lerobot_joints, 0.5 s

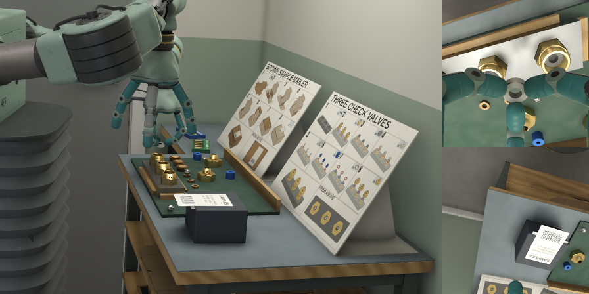R joints 104 35 -80 117 -115 125 131, 404 -135 256, 0 0 -100, 0 100 0, 142, tips 0 -82 147, 71 41 147, -71 41 147. L joints 67 70 -65 122 -136 119 128, 388 361 99, 0 0 -100, -49 87 0, 18, tips 0 17 132, 15 -8 132, -15 -8 132. Torso joints 329. Base. Camera 502 -1452 572, 2 97 -25, 100 0 7
{"right_j1.pos": 104.1, "right_j2.pos": 35.3, "right_j3.pos": -80.3, "right_j4.pos": 117.0, "right_j5.pos": -115.2, "right_j6.pos": 124.9, "right_j7.pos": 130.8, "right_grip.pos": 100, "right_thumb_x.pos": 0.0, "right_thumb_y.pos": -81.8, "right_thumb_z.pos": 146.7, "right_index_x.pos": 70.7, "right_index_y.pos": 40.8, "right_index_z.pos": 146.7, "right_middle_x.pos": -70.7, "right_middle_y.pos": 40.8, "right_middle_z.pos": 146.7, "left_j1.pos": 67.2, "left_j2.pos": 70.1, "left_j3.pos": -65.1, "left_j4.pos": 121.8, "left_j5.pos": -135.5, "left_j6.pos": 119.5, "left_j7.pos": 128.2, "left_grip.pos": 13, "left_thumb_x.pos": 0.0, "left_thumb_y.pos": 17.1, "left_thumb_z.pos": 132.1, "left_index_x.pos": 15.0, "left_index_y.pos": -8.2, "left_index_z.pos": 132.2, "left_middle_x.pos": -15.1, "left_middle_y.pos": -8.4, "left_middle_z.pos": 132.2, "t1.pos": 329.2, "forward.pos": 0.0, "left.pos": 0.0, "turn_left.pos": 0.0}

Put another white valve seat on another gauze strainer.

{"right_j1.pos": 104.1, "right_j2.pos": 35.3, "right_j3.pos": -80.2, "right_j4.pos": 117.1, "right_j5.pos": -115.2, "right_j6.pos": 125.0, "right_j7.pos": 130.9, "right_grip.pos": 100, "right_thumb_x.pos": 0.0, "right_thumb_y.pos": -81.8, "right_thumb_z.pos": 146.7, "right_index_x.pos": 70.7, "right_index_y.pos": 40.8, "right_index_z.pos": 146.8, "right_middle_x.pos": -70.7, "right_middle_y.pos": 40.8, "right_middle_z.pos": 146.8, "left_j1.pos": 67.1, "left_j2.pos": 64.9, "left_j3.pos": -67.3, "left_j4.pos": 121.4, "left_j5.pos": -137.7, "left_j6.pos": 118.8, "left_j7.pos": 133.0, "left_grip.pos": 2, "left_thumb_x.pos": 0.0, "left_thumb_y.pos": 15.2, "left_thumb_z.pos": 130.8, "left_index_x.pos": 11.3, "left_index_y.pos": -6.8, "left_index_z.pos": 129.7, "left_middle_x.pos": -11.9, "left_middle_y.pos": -6.8, "left_middle_z.pos": 130.2, "t1.pos": 328.9, "forward.pos": -0.2, "left.pos": -0.1, "turn_left.pos": 0.0}
